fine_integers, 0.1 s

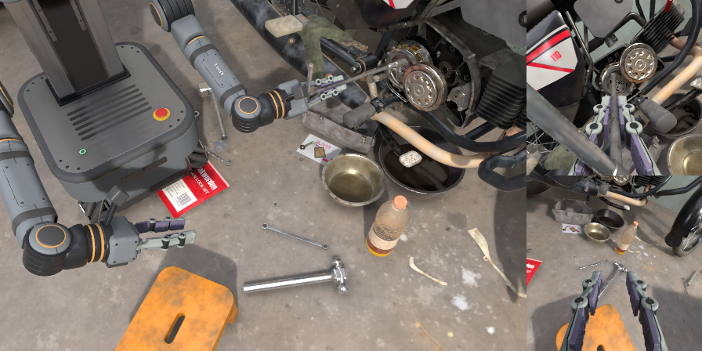R 584 -27 399, 12 86 -50, 94 6 32, 36. L 468 452 422, 17 99 -3, 80 -15 -58, 9. Camera 980 -93 1109, -48 31 -82, 57 82 -2
58417,-2731,39922,-14493,-18586,-11761,3615,46776,45182,42180,-15385,-6396,-8662,850

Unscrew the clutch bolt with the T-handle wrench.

58422,-2733,39933,-14490,-18585,-11763,3615,47049,45184,41950,-15397,-6310,-8570,0
